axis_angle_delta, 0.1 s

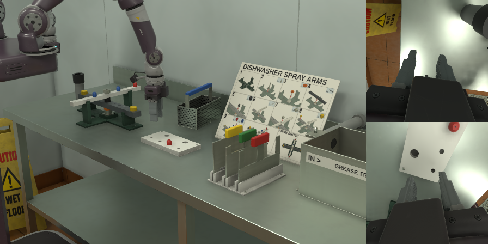R 372 -431 881, 0 1 -100, -86 -51 -1, 42. L 386 326 939, 0 0 -100, 0 -100 0, 38. Base. Camera -827 -1891 1494, 64 70 -32, 73 -68 -2

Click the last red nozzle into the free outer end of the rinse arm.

right position: -0.9 -4.8 -1.0; rotation: -1.00 0.04 -0.05 0.6
left position: 0.0 0.0 0.0
base: 0.0 0.0 0.0
